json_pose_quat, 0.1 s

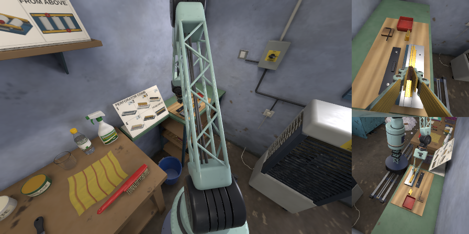R 566 -640 921, 1 -52 -85, -100 -1 0, 15. Base. Camera 36 147 1600, 50 -57 -65, -75 -66 0
{"arm": {"position": [0.566, -0.640, 0.921], "rotation": [0.191, 0.684, -0.676, 0.193], "gripper": 0.015}, "base": [0.000, 0.000, 0.000]}

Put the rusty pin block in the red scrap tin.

{"arm": {"position": [0.566, -0.640, 0.936], "gripper": 0.000}}
